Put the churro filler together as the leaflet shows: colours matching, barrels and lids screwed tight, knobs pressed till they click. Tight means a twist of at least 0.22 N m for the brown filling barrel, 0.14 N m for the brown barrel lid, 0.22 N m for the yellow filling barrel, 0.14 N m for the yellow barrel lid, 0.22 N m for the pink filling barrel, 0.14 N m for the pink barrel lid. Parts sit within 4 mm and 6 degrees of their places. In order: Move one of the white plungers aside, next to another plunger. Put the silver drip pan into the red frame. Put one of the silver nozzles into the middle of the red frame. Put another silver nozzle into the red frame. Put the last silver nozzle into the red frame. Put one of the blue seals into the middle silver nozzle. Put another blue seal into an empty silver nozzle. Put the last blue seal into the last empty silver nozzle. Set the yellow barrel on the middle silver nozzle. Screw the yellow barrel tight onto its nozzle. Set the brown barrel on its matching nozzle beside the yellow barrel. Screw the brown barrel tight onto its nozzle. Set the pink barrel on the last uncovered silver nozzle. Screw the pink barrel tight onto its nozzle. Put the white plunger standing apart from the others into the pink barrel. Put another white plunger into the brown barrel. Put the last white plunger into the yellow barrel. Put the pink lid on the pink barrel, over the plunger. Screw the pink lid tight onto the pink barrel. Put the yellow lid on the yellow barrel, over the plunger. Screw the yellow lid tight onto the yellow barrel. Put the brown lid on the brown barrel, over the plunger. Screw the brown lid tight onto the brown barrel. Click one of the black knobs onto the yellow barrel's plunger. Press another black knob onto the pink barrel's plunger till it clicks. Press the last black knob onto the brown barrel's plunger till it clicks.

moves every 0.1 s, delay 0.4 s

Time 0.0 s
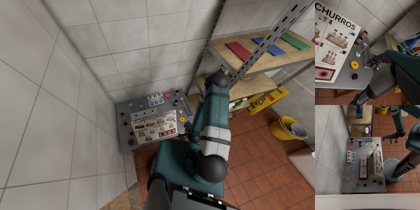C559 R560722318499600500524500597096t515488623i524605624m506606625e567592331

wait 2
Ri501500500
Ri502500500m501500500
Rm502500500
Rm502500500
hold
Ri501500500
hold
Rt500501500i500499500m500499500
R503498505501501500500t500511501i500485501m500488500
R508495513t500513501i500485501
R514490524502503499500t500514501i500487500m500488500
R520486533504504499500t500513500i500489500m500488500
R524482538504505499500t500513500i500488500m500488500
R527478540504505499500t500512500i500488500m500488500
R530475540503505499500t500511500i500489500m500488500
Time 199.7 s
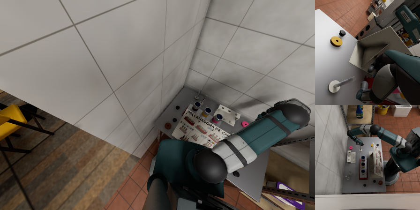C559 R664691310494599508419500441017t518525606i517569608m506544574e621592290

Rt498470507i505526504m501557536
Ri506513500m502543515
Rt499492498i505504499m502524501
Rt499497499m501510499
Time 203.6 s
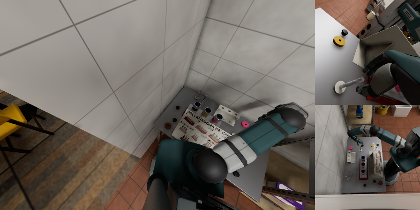C559 R667698308494599508417500444035t515522625i524571625m506572625e623600289

R500510500
hold
hold
hold
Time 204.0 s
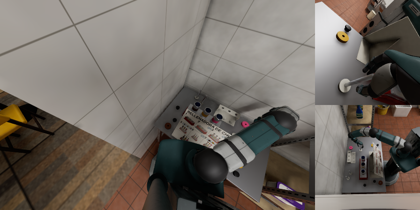C559 R667707308494599508417500444035t515522625i524571625m506572625e624607289

Rt500506500i500496500m500495500
hold
Rt500506500i500496500m500495500
Rt500505500i500496500m500495500
Rt500505500i500496500m500495500
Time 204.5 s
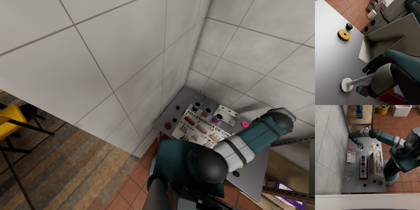C559 R667708308494599509417500444035t515522625i524571625m506572625e624607289

Rt500504500i500496500m500495500
Rt500505500i500496500m500495500
Rt499505500i500496500m500495500
Rt499505500i500496500m500495500
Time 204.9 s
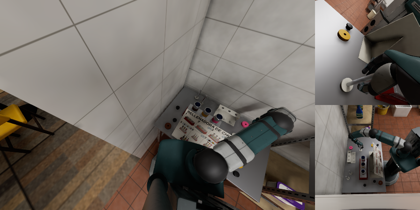C559 R667708308494599509417500444022t516529625i524566625m506565625e624607289

Rt500505500i500496500m500495500
Rt500501500i500495500m500497500
Ri500495500m500500499
Rt500500499i500495500
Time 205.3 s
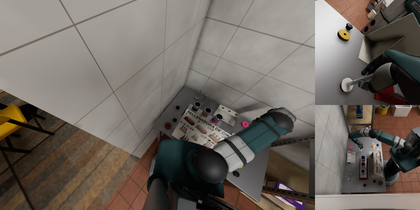C559 R667708308494599509417500444009t515535625i524561625m506558626e624607289

Rt500505499i500499500m500497499
Rt501509498i499499499m500495499
Rt501510498i499499499
R500495500t501509497i499497498m500495498
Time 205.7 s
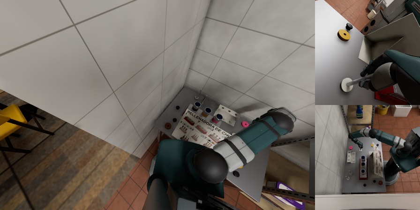C559 R667708308494599509417500444006t515535625i524556626m506557626e624607289

R500485500
R497473502500499500500
R492462504
R486455506500498500500
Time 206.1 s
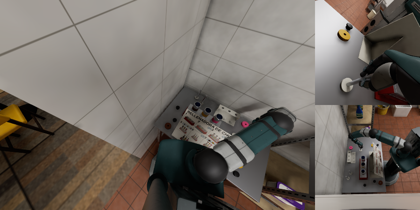C559 R667708308494599509417500444004t515537625i524556626m507556626e624607289

R482451508500496500500t500509497i499496499
R478451510500495501500t500510497m499494497
R475453511499495501500i499495499
R471455513499494501500
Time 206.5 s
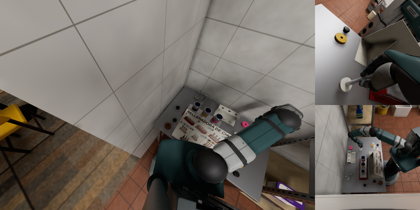C559 R665696309495599509418500443004t516537625i524556625m507556626e621593290

R467459515500493501500t500510497
R464462516500492501500
R461466517500491501500
R460470518500490501500
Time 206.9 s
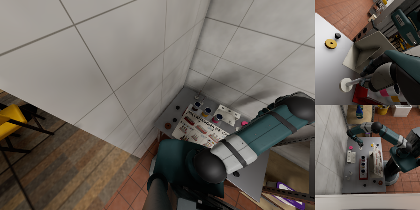C559 R655676313494599508422500437004t515537625i524556625m506556626e612574291

R458474519500489501500
R458479519500489501500
R459486518500489500500
R466494515500490500500
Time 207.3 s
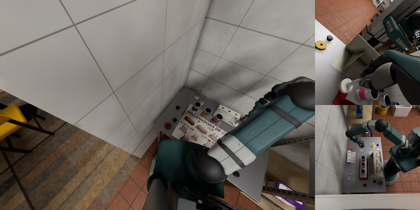C559 R640661320493599507430500428003t515537625i524555625m506556626e599560293

R475502511500492501500
R486505506500495501500
R495503502
hold
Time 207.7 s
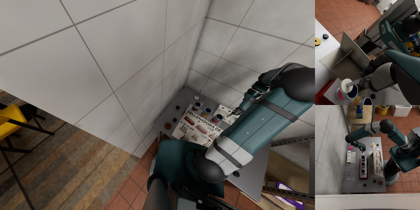C559 R622654328492600506443501418003t515537625i524555625m506556626e588553296

hold
hold
hold
R500503500
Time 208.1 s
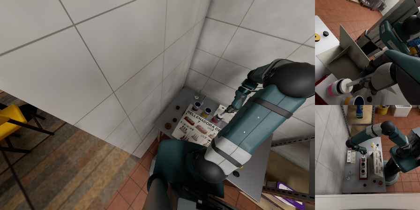C559 R616655331491599505448500415003t515537625i524555625m506556626e586553297

R500505499501501499500
R500505499
R501504499501501499500
R500505500
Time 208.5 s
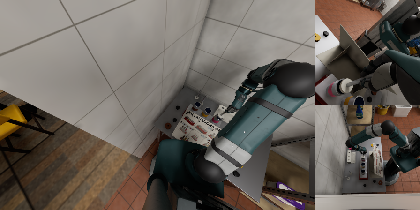C559 R617655331491599506448500415003t515537625i524555625m506556626e586553297

R500505500
R499503499
R499501498
R499500498
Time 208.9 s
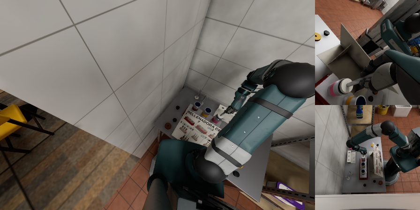C559 R617657330493600507447502415003t515537625i524555625m506556626e586553297

R499500499499500501500
R501501502498500502500
R503502504496500503500
R504504505496500503500
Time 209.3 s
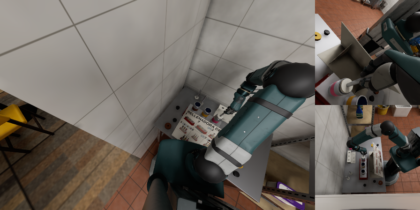C559 R617658330493600507447502415003t515537625i524555625m506556626e586554297

R504505505497500503500
hold
hold
R500500500500500500500
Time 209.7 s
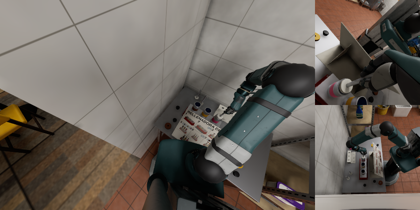C559 R617659331490599503447497415003t515537625i524555625m506556626e588557300

hold
R500499500
R500494500
R500490499
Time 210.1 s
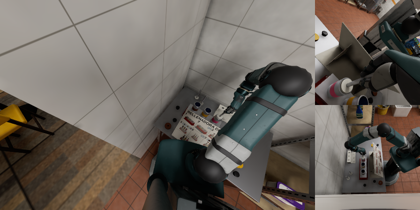C559 R618660332488599501447494415003t515537625i524555625m506556626e589559301

R500488500
R500489500
R500493500
hold
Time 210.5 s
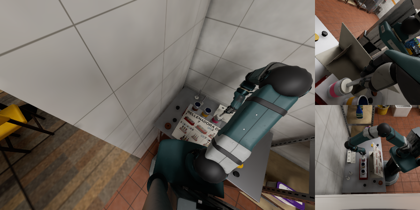C559 R618659332488599501447494415003t515537625i524555625m506556626e589558300

hold
hold
R499502499501500499500
R497505498502500498500i499495498m500495498
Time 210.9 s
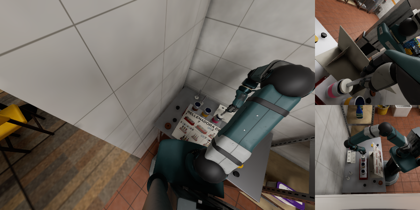C559 R618655332488599501447494415003t515537625i524555625m506556626e588557299

R497506497503499498500
R497506498504499498500
R499505498
R499504499
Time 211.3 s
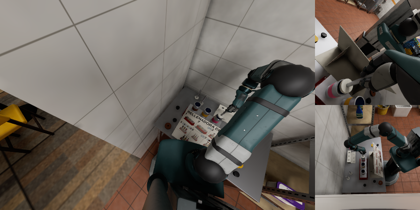C559 R618656331488599501447495415003t515537625i524555625m506556626e588556299

R499503499
R499502499
hold
R499500499499500500500
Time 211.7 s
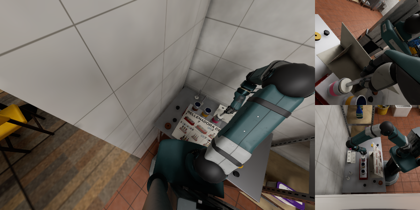C559 R617658331491599506448500415003t515537625i524555625m507556626e587555298

R501501501498500502500
R503502504496500503500
R504503505496500503500
R504505504496500503500
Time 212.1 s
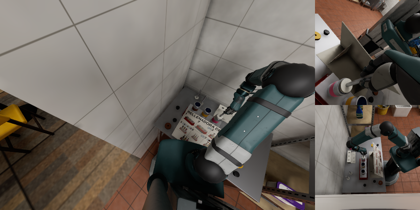C559 R616659330491599506448500415003t515537625i524555625m507556626e587555298

R502504502
hold
hold
hold
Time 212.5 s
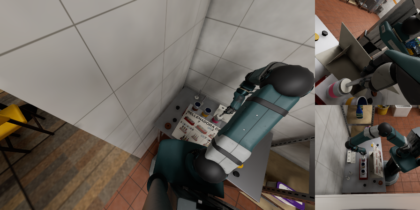C559 R617660331488599501448494415003t515537625i524555625m507556626e589558300

R500506500
R500514500
R500522500
R500525500
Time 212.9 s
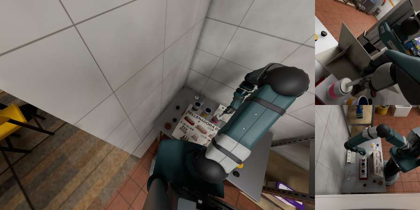C559 R618661332486599499448492415003t515537625i524555625m507556626e590560302

R500526499
R500522499
R500516500
R499511500
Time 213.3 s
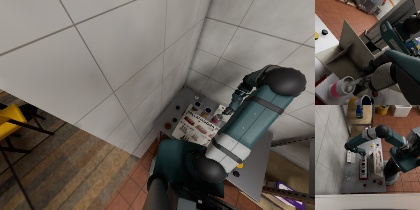C559 R618666332486599499448492415003t515537625i524555625m507556626e591563304

R499506500
hold
hold
Rt501507498i499496498m500496498
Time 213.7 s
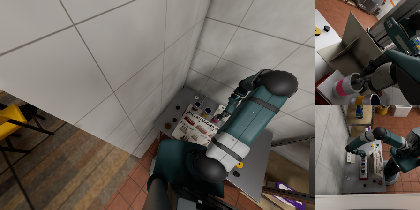C559 R618676332486599499448492415003t515537625i524555625m507556626e594568306

Rt500502499i500499499m500499499
Rt500499500i500501500m500501500
Rt500497500i500503500m500503500
Rt500495500i500505500m500505500
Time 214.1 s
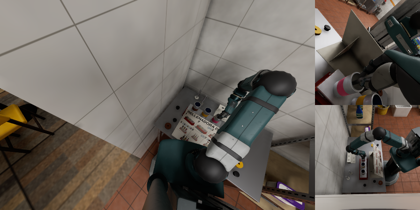C559 R618676332486599499448492415003t515538624i524555625m507556626e594568307

Rt500485500i500515500m500515500
Rt500488500m500513500
Ri499508501m500508500
Rm500501500
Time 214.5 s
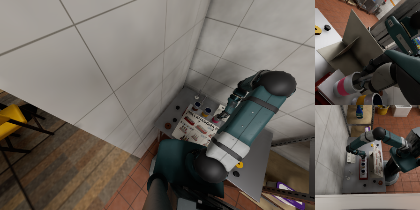C559 R617677332486599499448492415008t515535625i524558625m507559626e594568307

hold
hold
hold
R500490500t500499500i500501500m500501500
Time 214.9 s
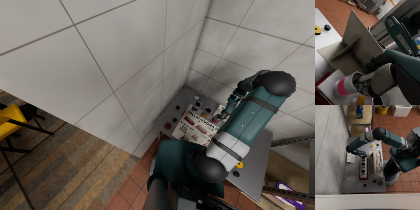C559 R617677332486599499448492415033t515523624i524571626m507571626e594568307

R500479500
R500469500
R500464500
R500459503503497501500
R499459506506493502500
R497471515514484504500
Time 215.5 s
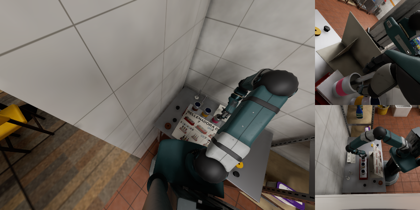C559 R617673332486599499448492415034t515522624i524571626m507571626e593566305

R496487524521474505500
R496497529524468506500
R496500529524466505500
R497500529524465503500
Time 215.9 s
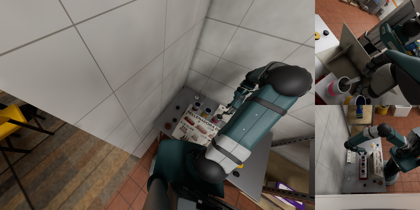C559 R617657333485599503452495413035t515522624i524571626m507572626e588557300

R497501529522465502500
R497501530521464501500
R496501531520463499500
R496500531519462498500
